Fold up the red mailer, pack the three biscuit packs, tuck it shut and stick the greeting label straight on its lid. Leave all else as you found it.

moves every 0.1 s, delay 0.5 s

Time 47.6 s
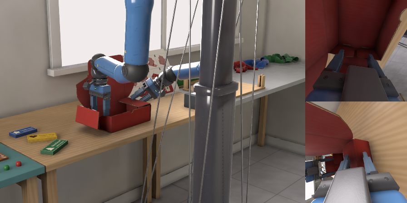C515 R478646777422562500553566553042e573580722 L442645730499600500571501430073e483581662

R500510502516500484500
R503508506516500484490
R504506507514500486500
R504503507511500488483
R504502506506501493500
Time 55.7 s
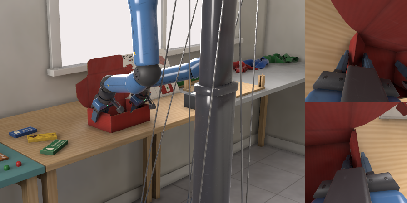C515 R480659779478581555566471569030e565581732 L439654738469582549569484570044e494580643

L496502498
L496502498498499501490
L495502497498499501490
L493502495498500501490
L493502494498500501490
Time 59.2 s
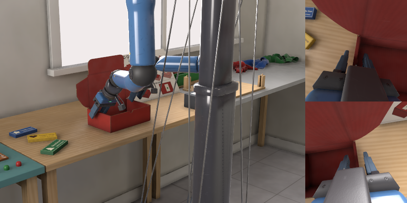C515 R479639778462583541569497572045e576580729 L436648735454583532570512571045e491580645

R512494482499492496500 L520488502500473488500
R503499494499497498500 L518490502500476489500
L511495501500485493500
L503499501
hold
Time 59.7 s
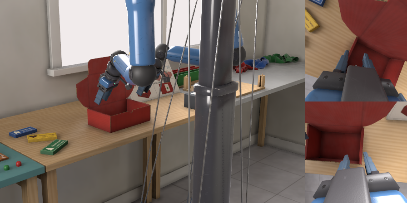C515 R490628760461589525547495588045e591577726 L445631736462589525539491592045e490580645

hold
R501500500
hold
R501500500
R502500499
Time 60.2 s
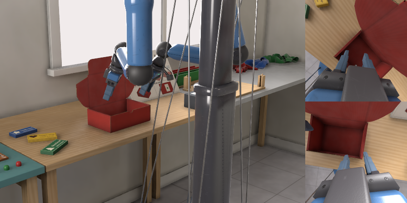C515 R491628758462590524544495589045e591576726 L450628737467593516515489598045e488581650

hold
hold
R500500500
B502503506
B507511517
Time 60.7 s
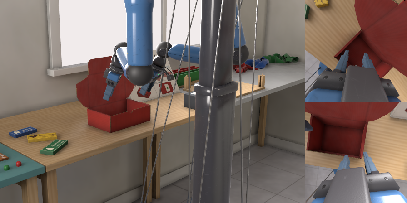C515 R492628758462590524545495589045e592576726 L450628737467593516516489598045e488581650

B513520531
B517528544
B521535556
B524541564
B525544569
B525546571
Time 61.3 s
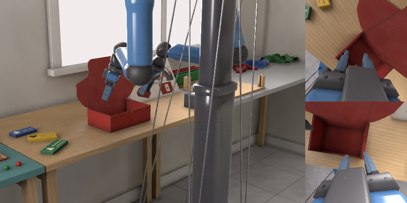C515 R487628756461589522541496591045e584576728 L446628733466593515512489599045e485581646

B525545571
B524542567
B521538561
B519532553
B515525542
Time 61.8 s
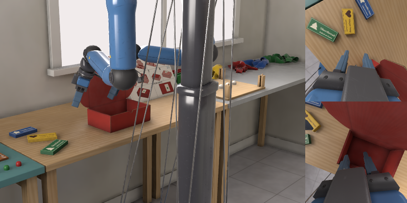C515 R450628737458590514522495598045e555576730 L414629706464593508492489599045e473581631

B511517528
B505509514
hold
hold
hold
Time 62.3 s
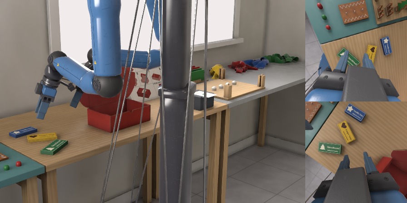C515 R414628704456590503497495600045e518576724 L387629665463593499468488594045e463581607

hold
hold
hold
hold
hold
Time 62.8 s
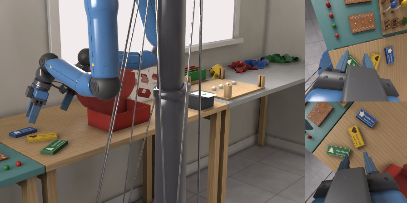C515 R409628697455590501492495600045e511576722 L384628657463593497463488592045e462581602

hold
R498500502500499500527
R485504505501494497500
R470507509502488494500 L501501500501498499529
R458510514502483492500 L508506506503488495500
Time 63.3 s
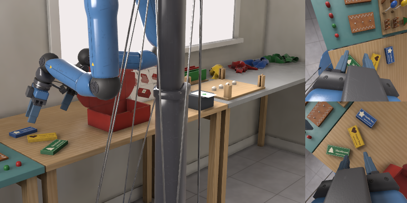C515 R408628696456590501492495600045e511576721 L383628656463593497463488592045e462581602

R451511517503480491500 L516512513505478491500
R449512519503479491500 L520514517506473490500
R450512519503479491500 L522513517506471489500
R451511519503479491500 L523513518507471489500
R453510518503480492500 L523513517507471489500
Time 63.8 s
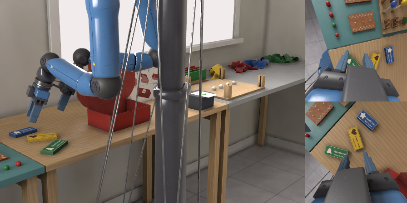C515 R402630699460591498482494598045e504579717 L384628657464593497461488591045e462581602

R458509516503482493500 L522513517507472489500
R466507513503486494500 L520511516506474490500
R481504507502492496500 L512506510504484494500
hold
hold
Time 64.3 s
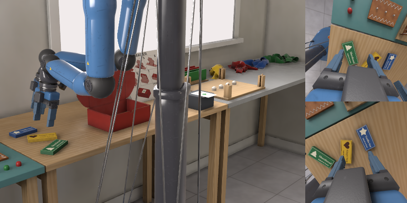C515 R374637709479597490444497583072e467580713 L395636665484599494421491560074e456581608

hold
hold
hold
R499500500
R499500499 L499500499
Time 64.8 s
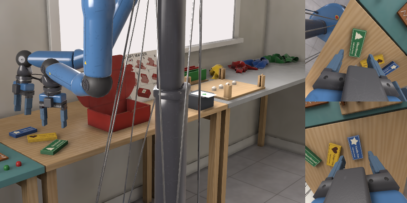C515 R359640715491599490428501569072e444573715 L403640671500600500404500527074e454581610

hold
L500500500
hold
hold
R498518498500499500500 L498517499
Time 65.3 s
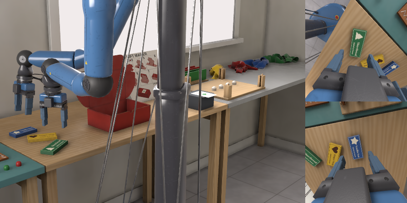C515 R360640715490599490428500569072e445573715 L403640671500600500404500528074e455581610

R497535496500498500497 L496535498500499499497
R498541496500498500500 L496542498
R498540497 L497540499
R499531498500499501497 L499530499501500501497
R501519499 L500519500
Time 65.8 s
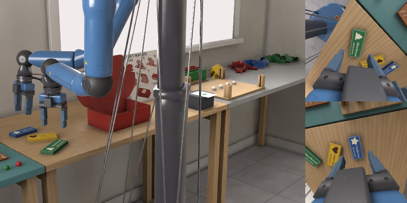C515 R359641715490599490428500569072e444573715 L403641671499600500404499528074e454581610

R501509500500500500497 L501509500500500500497
L501502500
R500499500500500500497 L501500500500500500497
hold
R500500500500500500497 L500500500500500500497
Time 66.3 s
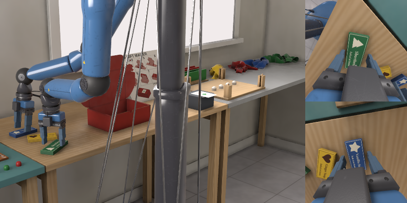C515 R358661713491599489426500567067e436569715 L401661670500600500404500527068e452581613

hold
R500500500500500500497 L500499500500500500497
hold
R501499500500500500497 L500500500500500500497
hold
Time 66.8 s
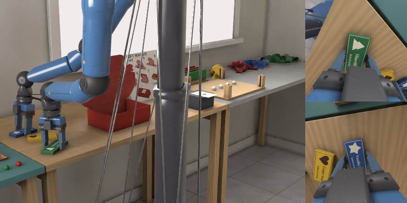C515 R359662713491599489426500567061e435568715 L402663670500600500404501527062e452581613

R500500500500500500497
R499496500 L500496500
R499481500 L500482500
R503467499500501500500 L499468499501502501497
R513466496500503500500 L496459494501509502500
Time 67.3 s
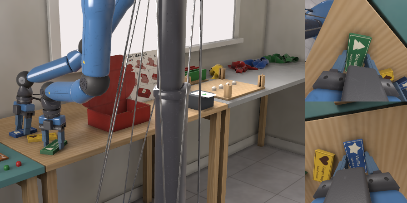C515 R359662713491599489426500567052e435568715 L401663670500600500404501527055e452581613

R525472492500506500500 L491455489500517502500
R540476487500511500500 L487456485500524503500
R551477484500514500500 L484458483501528504500
R556478483500516500500 L482461482501529504500
R558478482500516500500 L481464482500528504500
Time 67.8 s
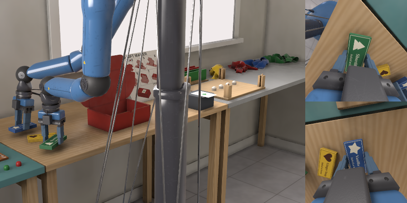C515 R359653713490599490427500568051e444573714 L401653670500600501405499530054e454581610

R558478482500516499500 L479472483500525503500
R556478482499516499500 L480481486500520503500
R550481484499514499500 L488490493500511502500
R541485488500511499500
R523492493
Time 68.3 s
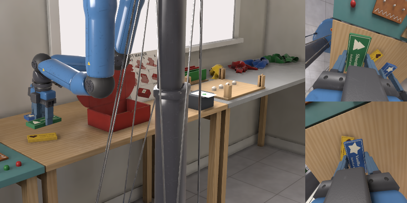C515 R381640706488599492442500582051e468580712 L393632662494600504426493567054e456581607

R507498498 L500500500
hold
hold
hold
hold
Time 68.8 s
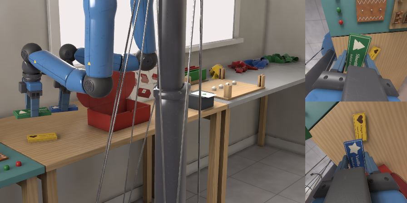C515 R409629697486599495466500594051e495580714 L386622656492599506449490586054e455581608

L502499500
hold
hold
hold
R500500500500501500500 B500500499
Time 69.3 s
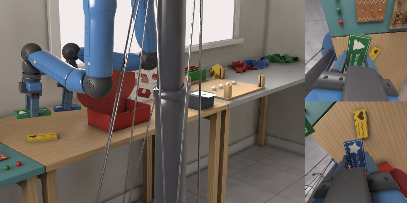C515 R411629696487599495467500594051e496580715 L386623656492599506449490585054e455581608

B497498493
B492494482
L502499501 B485489469
B480486457
R504498502 B475483448
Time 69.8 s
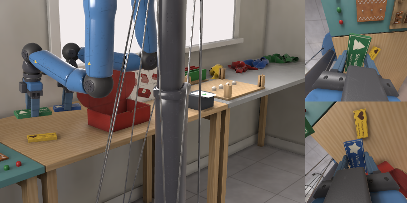C515 R411629696487599495467500595051e496580715 L386622656492599506449490585054e455581608

B472480440
B468478433
B466478428
B465477426
B466477426
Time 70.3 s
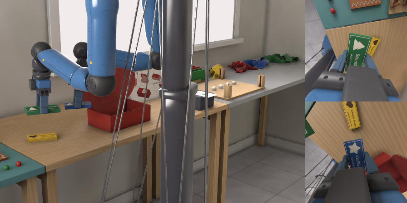C515 R423629707487599497479500598051e508580717 L395623671493599507459490591054e458581614

B466478428
B468479431
B471480437
B475482445
B479485455
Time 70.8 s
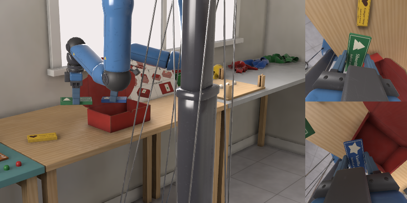C515 R462629729486599500506500600051e544580716 L424623702495599509484491598054e469581630

B484489465
B489493476
B495496489
hold
hold
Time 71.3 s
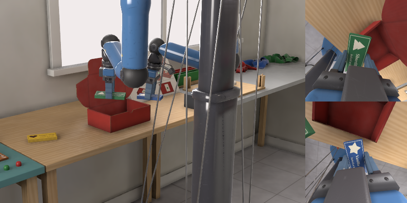C515 R502628740486599504531500595051e582580704 L459622723497599510510491599054e485581643

hold
hold
hold
R504499513500503500500 L493507508498510500500
R506499529500505500500 L484516518497521500500
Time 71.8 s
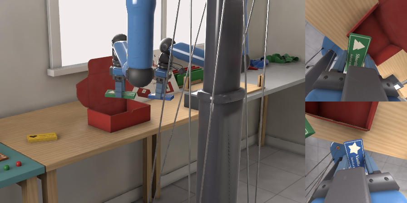C515 R509629740487599505535500594051e587580701 L465622725497599510514490598054e488581644

R507500542500507500500 L478520524496526500500
R508501548500509500500 L476522525495528501500
R508500543500508500500 L476522524495528501500
R507499534501506500500 L480523521496525500500
R505499518501504500500 L488526513498516500500
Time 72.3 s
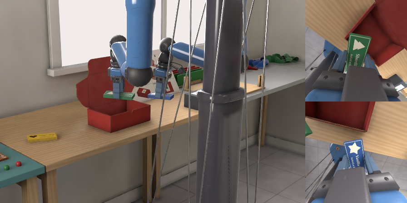C515 R510628744487599505538500593051e586580701 L463625728498600508525492596054e487581646

L495530505500507501500
L499534500
R500499499 L501536499
L501532500500500500500
L500526501500500500510
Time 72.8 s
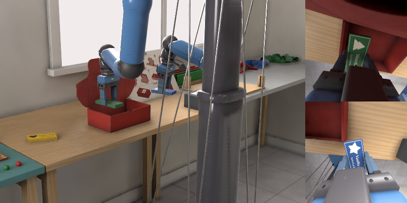C515 R514629766487599507550501587051e577581705 L451638741500600500568500574054e480578664

L500519501
L500514499
L500507499
hold
hold
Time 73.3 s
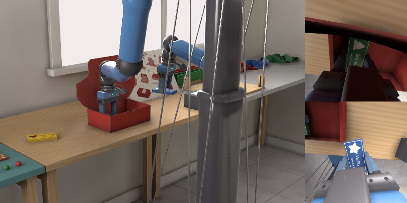C515 R514628766487599507550500587051e577581705 L450656741500600500570500571054e478577669

hold
hold
hold
hold
hold
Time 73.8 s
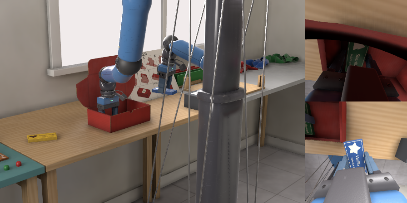C515 R514628766487599507550500587051e577581705 L450662741500600500570500571064e477576671

L500499500
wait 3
R480503500500503499500 L500482500
R460508499500507499500 L500464500
R447510499500510500500 L499455500
R440511499500511500500 L498454499500500500509
R439511499500511500500 L495463494500497500500
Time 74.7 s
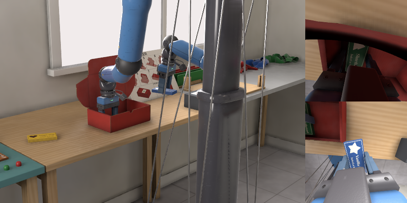C515 R514629766487599507550500587051e577581705 L450662741500600500570500571064e477576671

R445511499500511501500 L490476487499493499500
R461515499500508501500 L479487476499487499500
R478521499500504501500 L468495465500481500500
R491531500 L462500459500477500500
R499538500 L458500459500476500500
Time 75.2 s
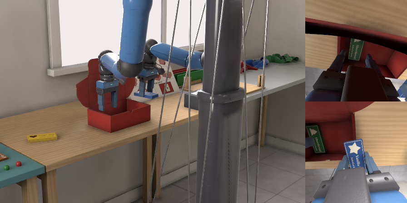C515 R489634766490599509563499578051e564580715 L449641741499600501570500572064e479577667

R502538500500500500500 L454501462499475500500
R501533500500500500509 L450503465499475501500
R500525500 L447504470499476501500
R501518500 L445504473500476500500
R500508500 L445504474500476500500
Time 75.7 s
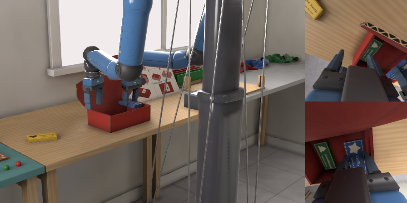C515 R474647766491599510570500571051e549576722 L433636725500600501543499590073e478579659

L445504476499477501500
L451503479499479501500
R501500500 L460502483500483501500
L477501491500491501500
L493500498500497501500
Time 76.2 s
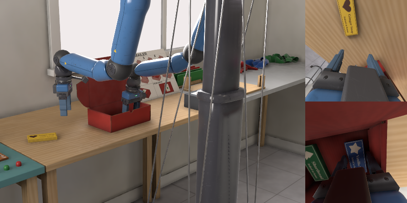C515 R474661766491599510570500571060e545575724 L402639706501600501492499600073e466577658

hold
hold
hold
R500484500 L498518500500501500500
R499467500 L495536499500501500497
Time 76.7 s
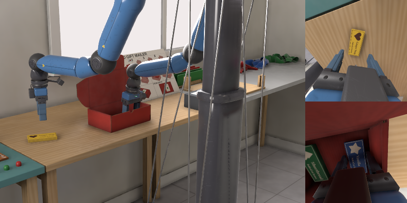C515 R474662766491599510570500571060e545575724 L384640699500600500468500595073e454573661

R499457500 L496542498500501500500
R501455500 L498540499500501500500
R504462503 L499531499
R510473506 L500520500
R521485512 L501509500500500500497
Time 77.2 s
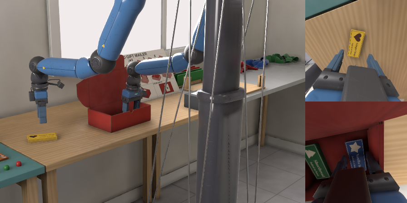C515 R474656766490599510570500571060e546575723 L384646699500600500468500595073e454572661

R531494520 L501502500
R541500525 L500499500500500501497
R545501528
R541502526 L501499500500500500497
R533502520 L500500500
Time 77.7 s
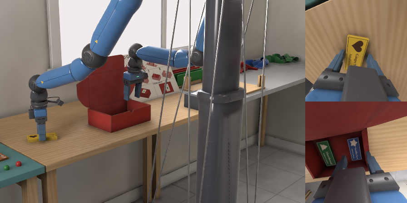C515 R477637768490599510570500571060e551577721 L383663698501600500469500595067e446568665

R518502511 L499500500500500500497
R505501503 L499500500
L500500500500500500497
hold
L501500500500500500497
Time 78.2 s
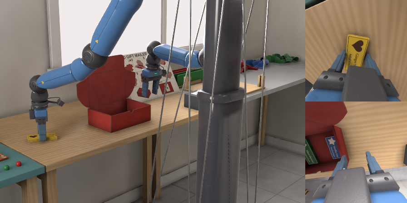C515 R499637782490599509570500571060e561579720 L383663698500600500469500595061e446568665

hold
L500500500500500500497
L500490500
L500474500
L506467502500502500500
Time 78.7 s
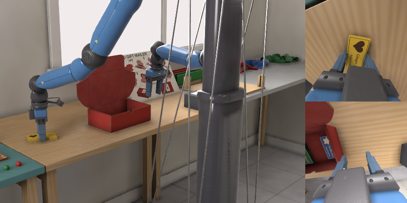C515 R502638783491599510570500571060e563580719 L383663698500600500469500595054e446568665

R501499500 L515470506500506500500
L529477511500511500500
L544481518500516500500
L554483522500520499500
L557484523500521499500
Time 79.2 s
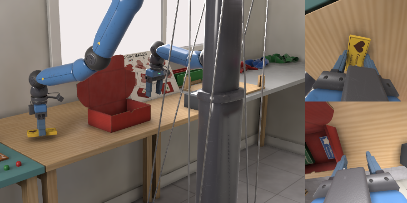C515 R502638783491599510570500571060e563580719 L383655699500600500470500595052e449570663

L557485525500522500500
L557485527500522500500
L556487530500521499500
L554490534500521499500
L551493539500521499500
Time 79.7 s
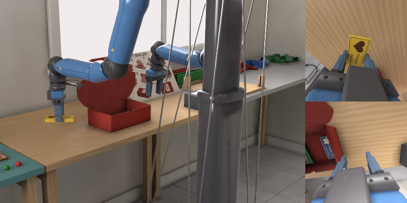C515 R502638783491599510570500571060e563580719 L408643708500600500501500600052e470578658

L548496544500520499500
L544499548500519499500
L542502550500519499500
L538503549500517499500
L532503543501515500500
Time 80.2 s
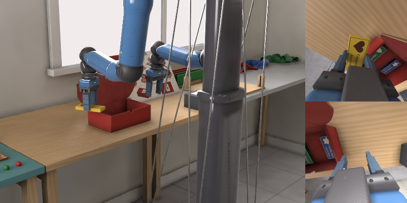C515 R502638783491599510570500571060e563580719 L435636723499600500537500593052e479580656

L523501530501511500500
L511500514
hold
hold
hold
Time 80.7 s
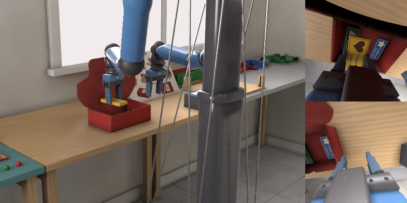C515 R502638783491599510570500571060e563580719 L458637748500600499566501575052e480577670

hold
L500515501
L501530502
L501536501
L501536501
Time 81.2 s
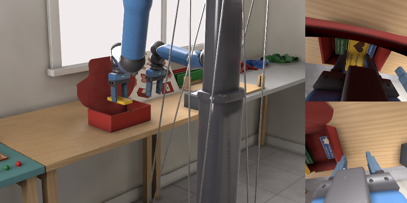C515 R502638783491599510570500571060e563580719 L462637754500600500571500571052e480574676

L501531501
L501526501500499500507
L500519501
L500514500
L500507500
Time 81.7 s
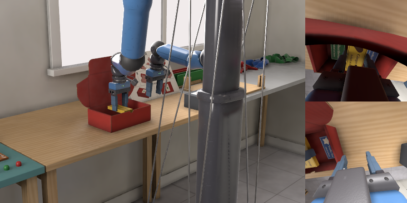C515 R502638783491599510570500571060e563580719 L463650754500600500571500571052e480574678

hold
hold
hold
hold
R496492505500494501470 L500483500
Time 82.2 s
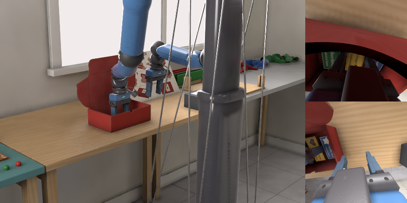C515 R502638783491599510570500571060e563580719 L463662755500600499570500571059e479571684

R491484510501487502500 L500465500
R488478513501482503500 L500455500
R487476514501480503500 L499451499500501500470
R486476515501479503500 L494453495502505501500
R486477514501479503500 L488458489504510502500
R487478513501479503500 L479460481506517504500
R487478512501479503500 L472459475508523505500
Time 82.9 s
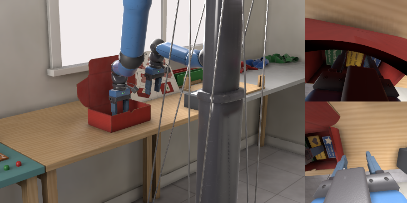C515 R500634786488599509563500578053e561579721 L463654755500600500570500571059e480573680

R487478511502479503500 L469459473509526506500
R487480510502480504500 L469460475510528507500
R487482509501480504500 L469462481509529507500
R488484508501479503500 L470466486508529506500
R488486507501479503500 L474473492507525505500
